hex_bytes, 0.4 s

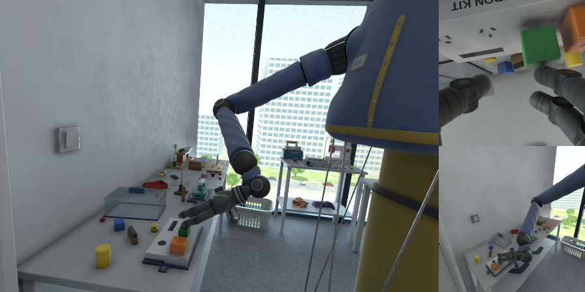R -80 358 682, -85 51 10, -23 -20 -95, 44, tips 0 -34 177, 15 33 178, -15 31 178. Base. Camera 464, 1 15 99, 100 -7 0

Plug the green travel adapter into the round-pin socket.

8CB7D0878800800800B7E8008008008007EF801800800800800800800
